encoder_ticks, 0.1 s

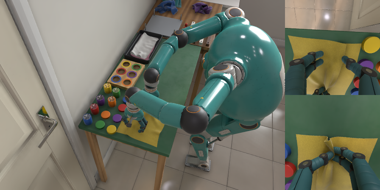R joints 116 -12 -73 48 81 -87 -96, 386 270 14, 0 1 -100, -100 -1 0, 0, tips 0 -6 140, 12 8 143, -12 4 144. L joints 92 106 -82 115 97 -69 -150, 414 428 38, 0 0 -100, 100 0 0, 46, tips 0 32 145, 12 -31 146, -12 -31 146. Torso joints 387. Base. Camera 181 1010 1009, 21 -62 -76, -94 -33 1
3368,1911,1220,2599,2970,1054,951,0,0,-6,140,12,8,143,-12,4,144,3099,3255,1116,3359,3151,1262,344,46,0,32,145,12,-31,146,-12,-31,146,387,0,0,2048

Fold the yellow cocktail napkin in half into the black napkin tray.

3366,1910,1218,2596,2968,1056,949,0,0,13,129,12,-9,135,-12,-15,134,3093,3244,1114,3347,3147,1269,342,46,0,32,145,12,-31,147,-12,-31,147,387,0,0,2048
